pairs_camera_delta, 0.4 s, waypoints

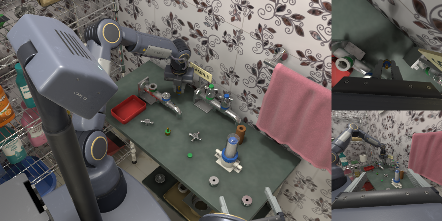R 203 222 911, -18 -69 70, 98 -17 8, 110. L 55 -87 1472, 2 56 82, 98 13 -12, 21. Base. Camera 1123, 0 -66 -75

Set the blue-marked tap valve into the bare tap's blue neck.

R: position x=+0 y=+0 z=+0 | L: position x=-44 y=-16 z=-68 rotation rx=+0.1 ry=+3.1 rz=+3.5 grip=-3 | base forward=+0 left=+0 turn_left=+0.0
